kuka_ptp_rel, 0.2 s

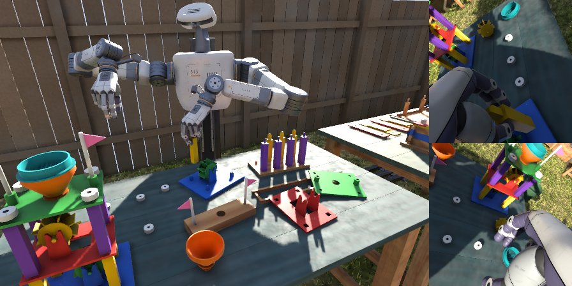R joints 132 76 -113 123 81 -75 48, 481 -320 301, 0 0 -100, 100 0 0, 52, tips 15 13 124, 24 80 125, 6 80 125, -10 40 66, -21 39 60. L joints 73 23 -74 117 57 -76 39, 449 -60 170, 0 0 -100, -63 78 0, 17, tips 15 -29 124, 23 -62 125, 6 -61 125, -10 -43 56, -22 -42 51. Torso joints 593. Base. Camera 1325 -9 529, -92 3 -40, 5 100 -4

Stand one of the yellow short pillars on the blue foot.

R: PTP_REL {A1 -0.02, A2 0.05, A3 0.03, A4 0.01, A5 0.00, A6 -0.01, A7 -0.03}
L: PTP_REL {A1 -0.78, A2 -1.98, A3 -0.83, A4 -5.39, A5 -0.65, A6 2.16, A7 -2.62}
L: GRIP(1.9)
